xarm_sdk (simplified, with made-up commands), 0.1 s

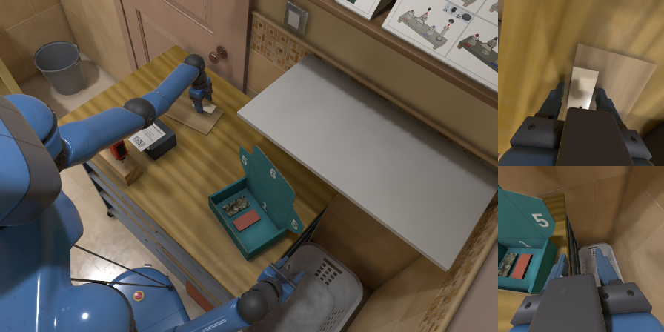R 550 -207 136, 78 25 -57, 31 -95 0, 52. L 633 554 31, 13 -3 -99, -81 -58 -9, 61. Base. Camera 212 -401 1241, 31 43 -85, 87 -49 7
right.set_servo_cartesian([550.3, -206.6, 135.8, -179.9, -55.1, 17.7])
right.set_gripper_position(469)
left.set_servo_cartesian([632.8, 554.0, 31.1, -174.8, -5.4, -55.0])
left.set_gripper_position(555)
base.move(0.0, 0.0, 0.0)

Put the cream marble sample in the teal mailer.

right.set_servo_cartesian([550.0, -206.7, 135.8, -179.9, -55.1, 17.7])
right.set_gripper_position(474)
left.set_servo_cartesian([632.8, 553.8, 23.5, -174.7, -5.2, -55.0])
left.set_gripper_position(338)
base.move(-0.1, 0.0, 0.0)
